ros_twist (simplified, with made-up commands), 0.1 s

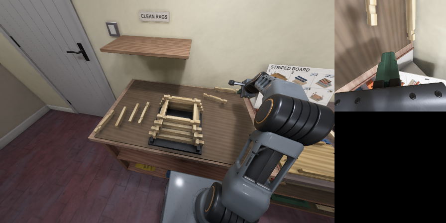R 654 -162 960, 61 -1 -79, 79 -1 61, 0. Base. Camera 17 182 1398, 66 13 -74, 20 -98 0

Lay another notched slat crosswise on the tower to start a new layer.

twist: {linear: {x: 0.221, y: 0.012, z: -0.072}, angular: {x: -0.02, y: -0.52, z: -0.01}}
gripper: {position: 0.001}
cmd_vel: {linear: {x: 0.000, y: 0.000}, angular: {z: 0.00}}
